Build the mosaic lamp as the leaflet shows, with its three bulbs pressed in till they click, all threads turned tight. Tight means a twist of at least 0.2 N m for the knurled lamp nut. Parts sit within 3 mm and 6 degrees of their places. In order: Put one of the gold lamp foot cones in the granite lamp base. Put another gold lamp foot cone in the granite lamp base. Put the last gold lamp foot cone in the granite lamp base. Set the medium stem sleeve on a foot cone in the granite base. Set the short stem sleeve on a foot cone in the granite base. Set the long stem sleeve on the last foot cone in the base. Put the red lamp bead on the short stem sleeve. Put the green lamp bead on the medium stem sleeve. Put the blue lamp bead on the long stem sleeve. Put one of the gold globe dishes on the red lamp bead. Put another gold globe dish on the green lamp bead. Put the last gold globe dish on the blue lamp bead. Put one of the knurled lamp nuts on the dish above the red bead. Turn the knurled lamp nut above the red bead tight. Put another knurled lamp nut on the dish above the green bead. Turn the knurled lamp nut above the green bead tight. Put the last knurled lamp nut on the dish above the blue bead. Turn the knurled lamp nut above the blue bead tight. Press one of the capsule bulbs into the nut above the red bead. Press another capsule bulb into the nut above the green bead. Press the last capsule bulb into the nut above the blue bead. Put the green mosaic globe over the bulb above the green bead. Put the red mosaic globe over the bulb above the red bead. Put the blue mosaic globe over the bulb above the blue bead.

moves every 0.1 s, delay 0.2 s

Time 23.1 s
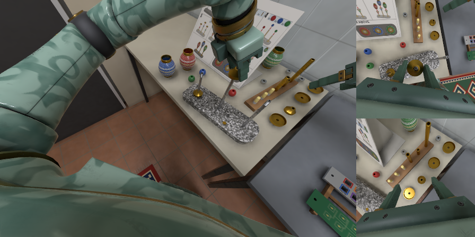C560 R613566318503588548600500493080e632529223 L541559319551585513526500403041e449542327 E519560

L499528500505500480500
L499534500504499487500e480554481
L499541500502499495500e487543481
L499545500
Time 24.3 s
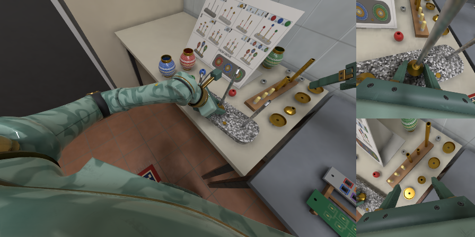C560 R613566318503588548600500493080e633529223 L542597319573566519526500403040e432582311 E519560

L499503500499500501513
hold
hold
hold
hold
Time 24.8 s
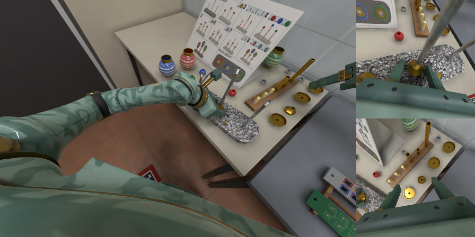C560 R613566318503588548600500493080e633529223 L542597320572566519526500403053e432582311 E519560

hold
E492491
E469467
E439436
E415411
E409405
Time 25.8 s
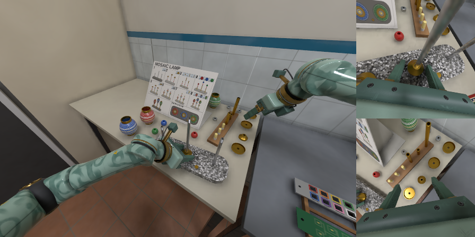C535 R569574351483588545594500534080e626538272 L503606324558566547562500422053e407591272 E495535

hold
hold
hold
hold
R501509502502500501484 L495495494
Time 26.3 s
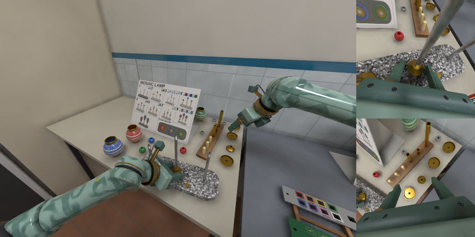C532 R564575354481588544592500538080e623539278 L499607324556566550566500425053e405592268 E492532

R503520505504500502500 L488488488
R504531507507499503500 L485480486e485492496
R504536508511499504500 L483478486499500501500
R504538508514500506500 L479476488496497504500
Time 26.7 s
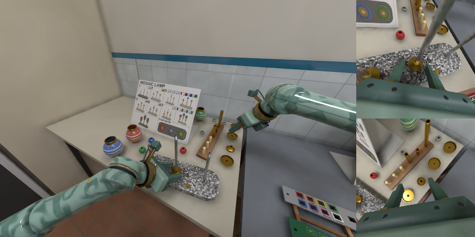C532 R565583356479585549592500539064e625543275 L495602320556567549566500425053e401590266 E492532

R502536508516500507500 L474474492493494507500
R501529506514499506500 L468471496490493509500
R500522504510499505500 L464469499489493510500
R499512502506499503500 L462469501489494510500
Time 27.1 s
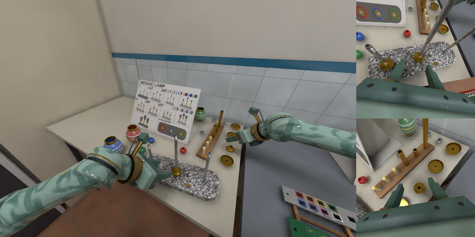C532 R566598360472571565592500539064e628550270 L484592316546575547571500430053e394577270 E492532

L464471502490495509500
L470476501492496506500
L478483500494497504500
L488490500
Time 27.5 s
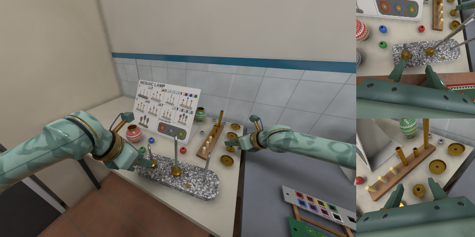C532 R566601361470567568592500540064e629551269 L469580317533586540577500436053e388560272 E492532

hold
L500499500500500501500
hold
hold
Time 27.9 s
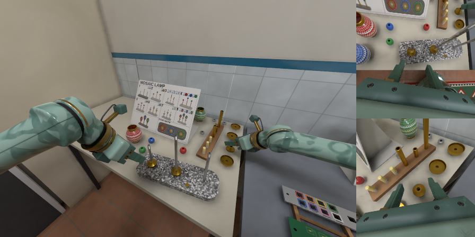C532 R566601360470567568592500540064e629551269 L466578317531587538578500437053e386557271 E492532

R501507501
R501515501
R500520501
R500519500
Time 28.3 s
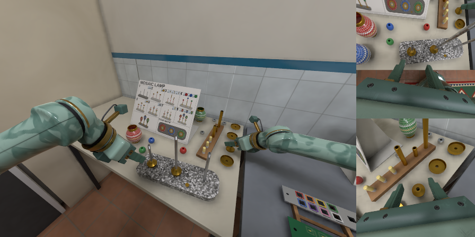C532 R566604361470567568592500540064e628552269 L466578317531587538578500437053e387557272 E492532

R500517500
R500514499
R500508499
hold
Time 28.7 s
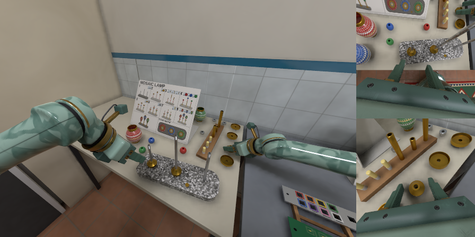C532 R566612361470567568592500540064e627555270 L466578317531587538578500437053e387557272 E492532

hold
hold
R500500500500500500460
R500500500500500500460
R500499500500500500460
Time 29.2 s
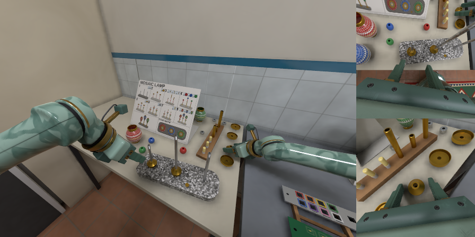C532 R566613361470567568592500540059e627555270 L466578317531587538578500437053e387557272 E492532

R500499499500500500490
R500494499500500500490
R499484498500499500490
R494474494501496500500
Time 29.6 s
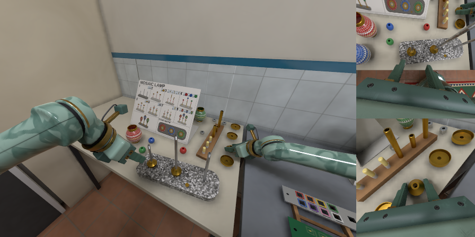C532 R566612361470567568592500540041e627555270 L466578317531587538578500437053e387557271 E492532

R487467485500493500500
R480463477500490500500
R475462472500488500500
R471463469500487500500
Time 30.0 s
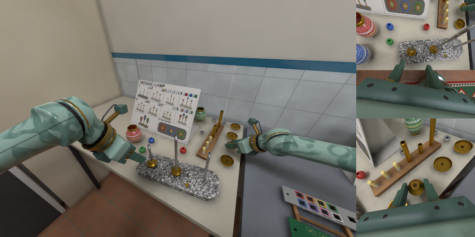C532 R561599355464567565588500548041e630551267 L466578317531587538577500437053e387557272 E492532

R470463468500486500500
R470463467500484500500
R470463466500483500500
R471464465499481501500e501488499
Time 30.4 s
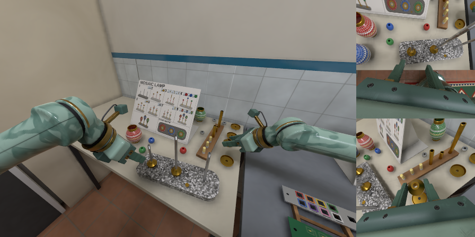C532 R549584342452567557576499565041e631547264 L466578317531587538577500437053e387557272 E492532

R473465463499479501500
R476468459500477500500
R480474455500477500500
R485481458500480501500
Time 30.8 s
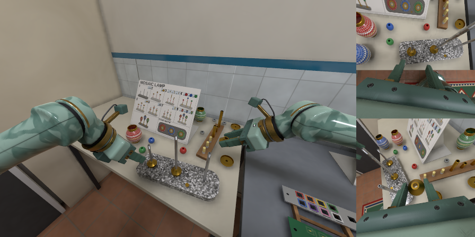C532 R538570326438567540554499584041e632543264 L466578317531587538577500437053e387557272 E492532

R490489465499484501500
R495495476499490500500
R498498489
hold
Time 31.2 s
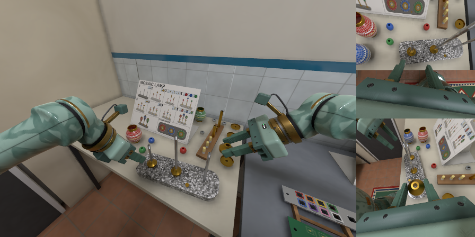C532 R533564312430567525533500594041e633542261 L466578317531587538577500437053e387557272 E492532

hold
hold
hold
R500500499
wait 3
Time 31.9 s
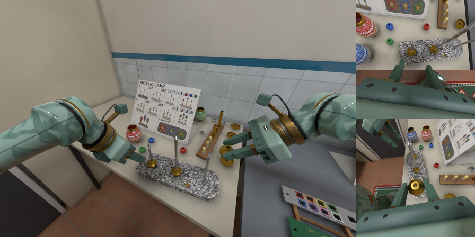C532 R533565311430567524532500595041e633542261 L466578317531587538578500437053e387557272 E492532

R491500502
R481501505
R476502506
R477502505
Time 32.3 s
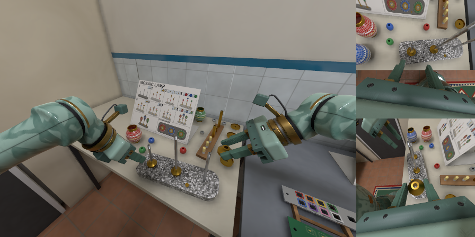C532 R529565312430567524532500595041e631542266 L466578317531587538578500437053e387557272 E492532

R485504503
R493507501
R498509500
R499509500e501499499
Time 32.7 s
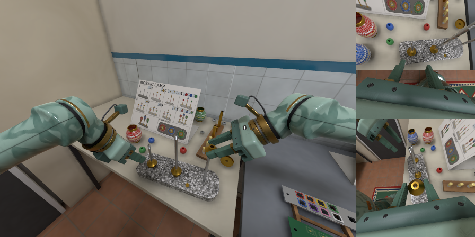C532 R522567314430567524532500595041e627542273 L466578317531587538578500437053e387557272 E492532

R500506499500499500500e502498498
Re501500499
hold
hold
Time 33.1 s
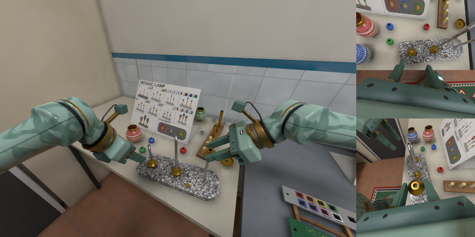C532 R522570314430567524532500595041e627542272 L466578317531587538578500437053e387557271 E492532

R500512499
R500526499
R501536499
R501542499
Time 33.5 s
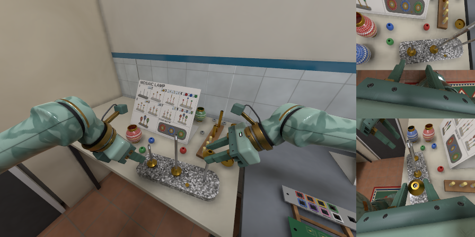C532 R522575314430567523532500595041e627544272 L466578317531587538578500437053e387557272 E492532

R500545499
R500545499
R501540500
R501534499
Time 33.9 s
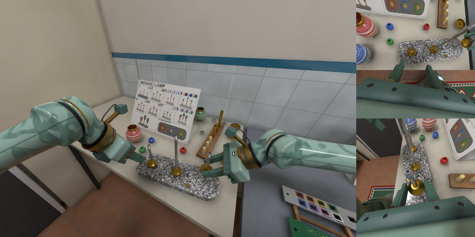C532 R522594314430567523532500595041e627551272 L466578317531587538578500437053e387557271 E492532

R501525499e498506502
R501516499
R500507499
hold
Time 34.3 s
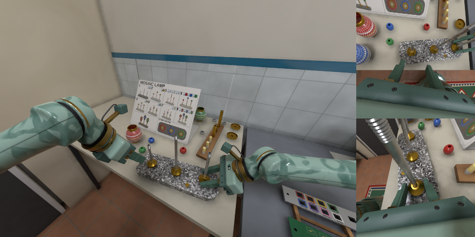C532 R522606314430567524532500595041e626554273 L466578317531587538578500437053e387557271 E492532

hold
hold
R500503499500500500513
hold
hold
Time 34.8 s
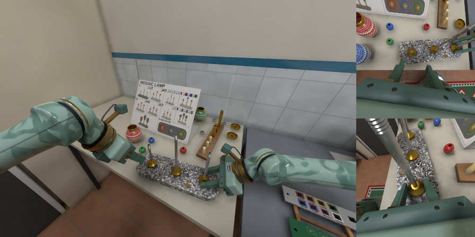C532 R522606314429567524532500595046e626555273 L466578317531587538578500437053e387557272 E492532

hold
hold
hold
Re499505499
Re499511497
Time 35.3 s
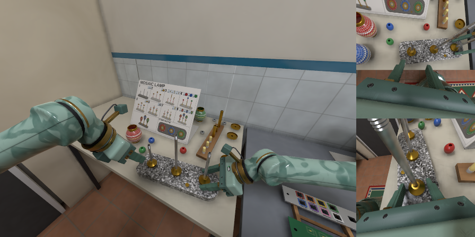C532 R522606314429566524532500595054e626555273 L466577317531587538578500437053e387557272 E492532

Re500516495
Re499518495
Re499519494
Re498520493
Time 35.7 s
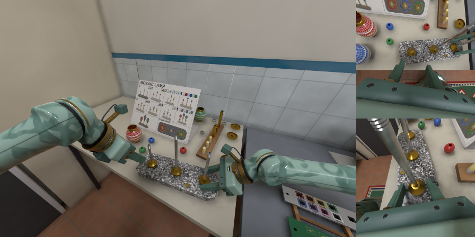C532 R522606314429566524532500595054e626560271 L466578317531587538577500437053e387557272 E492532

Re497521493
Re496522493
Re495523493
Re493525492
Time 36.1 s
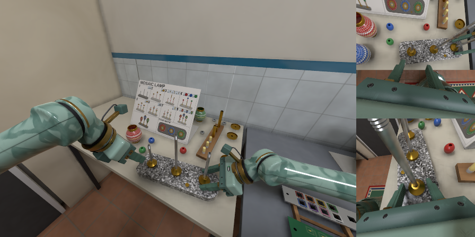C532 R522606314429566524532501595054e626569268 L466578317531587538578500437053e387557272 E492532

Re491527492
Re489529491
R500501501e485538488
R502500500e482545483
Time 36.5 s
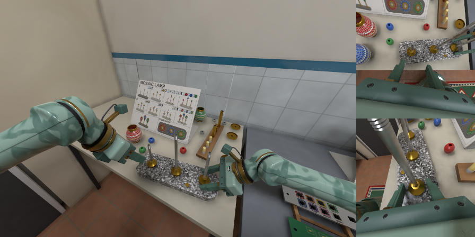C532 R522606314429566524532501595054e624575265 L466578317531587538578500437053e387557272 E492532

R507495498500501499500e490525486
R511489496e491520486
R515486495e495516485
R517485494e501506487
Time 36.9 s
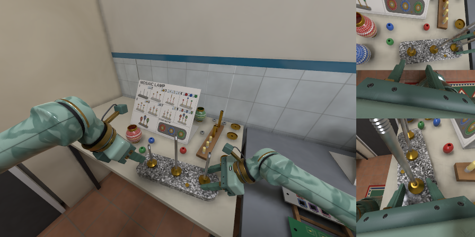C532 R525604314429567524532500595054e619589259 L466578317531587538577500437053e387557272 E492532

R516485494e505498491
R517488498499502498500e507494495
R523496509494508495500e509486502
R531502519489514491500e511477510
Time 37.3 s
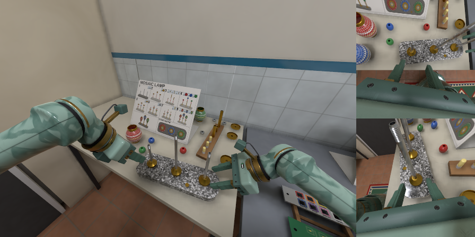C532 R532598312430567524533500594054e621589254 L466577317531587538577500437053e387557272 E492532

R540504525486520489500e513470513
R546502527483523487500e512467516
R549498526482525487500e508467519
R547493525481525488483
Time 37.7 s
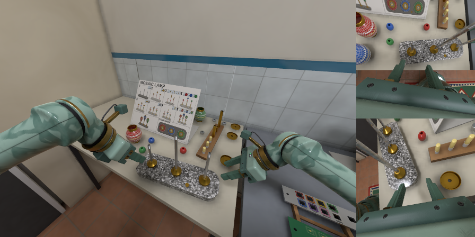C532 R548600321448582525558512581054e625578259 L466578317531587538578500437053e387557272 E492532

R542487527480525489500
R534480531481523490500
R516476537485516491500
R498475541490509493500
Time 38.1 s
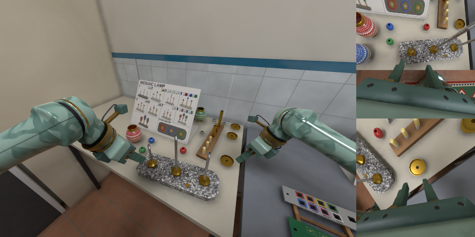C532 R565594333469594514584520551037e624567271 L466578317531587538578500437053e387557272 E492532

R481477542495502494500
R471482542499497495500
R465486541503494496500
R463490541506492497500
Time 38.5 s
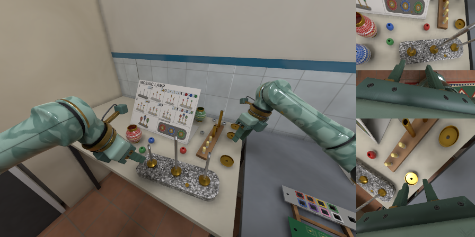C532 R560585351478597506588517543037e608561291 L466578317531587538578500437053e387557272 E492532

R462493541508490497500
R465496542508490496500
R478501542508492494500
R493507538506494494500
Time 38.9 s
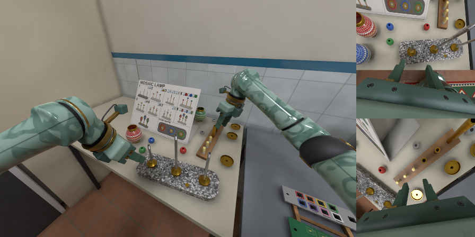C532 R546582369482598511583509555037e587558304 L466578317531587538578500437053e387557272 E492532

R509510526503498494500
R516509513501501496500
R511505504501501498500
hold
